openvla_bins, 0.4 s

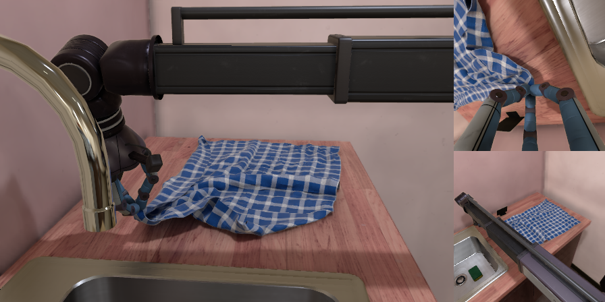R -150 87 719, 17 80 57, -91 35 -21, 2, tips 0 -6 146, 7 5 142, -9 8 147. Camera 369, -1 -95 -30

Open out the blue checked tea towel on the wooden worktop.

124 134 127 107 122 138 0 128 128 128 128 128 128 128 128 128
